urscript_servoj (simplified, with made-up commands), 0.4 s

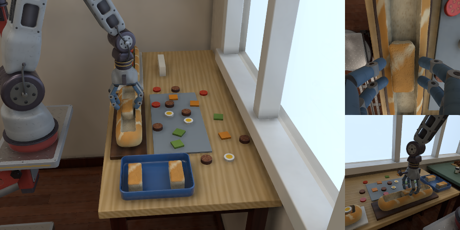R joints -25 13 140 0 27 24, 589 144 92, 1 0 -100, 100 0 1, 52, tips 18 -34 146, 18 34 146, -18 34 147, -18 -34 147. Torso joints 427. Base. Camera 651 -1032 779, 8 84 -54, 100 -9 0
servoj([-0.4292, 0.2338, 2.4354, 0.0023, 0.4646, 0.4261])
rq_move(150)
set_thumb([0.018, -0.034, 0.146])
set_index([0.018, 0.034, 0.146])
set_middle([-0.018, 0.034, 0.147])
set_ring([-0.018, -0.034, 0.147])
set_torso([0.427])
set_base([0.000, 0.000, 0.0000])

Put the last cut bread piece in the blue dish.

servoj([-0.4297, 0.2423, 2.4377, 0.0015, 0.4537, 0.4274])
rq_move(164)
set_thumb([0.018, -0.029, 0.146])
set_index([0.018, 0.029, 0.146])
set_middle([-0.018, 0.029, 0.147])
set_ring([-0.018, -0.029, 0.147])
